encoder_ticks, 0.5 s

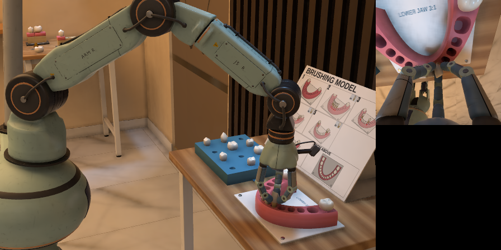R joints 34 45 77 4 53 93, 478 -334 72, -3 1 -100, -63 -77 1, 12, tips 0 -14 147, 12 6 147, -12 7 147. Torso joints 281. Base. Camera -80 -1207 658, 33 87 -36, 93 -36 -2
2432,2563,2924,2099,2654,3106,12,0,-14,147,12,6,147,-12,7,147,281,0,0,2048

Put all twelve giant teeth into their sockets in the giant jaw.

2431,2575,2925,2100,2641,3106,0,0,-7,143,4,1,142,-1,1,141,281,0,0,2048
